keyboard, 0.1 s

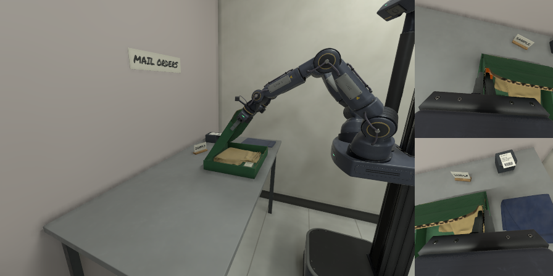R 320 235 1422, -56 77 29, 52 6 85, 3. L 140 235 1058, -58 77 28, 37 -6 93, 3. Base. Camera 520, -1 27 96, 100 2 0

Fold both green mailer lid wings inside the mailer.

R> d5 f5 s3 i1 j1 L> d5 f5 s3 i1 j1
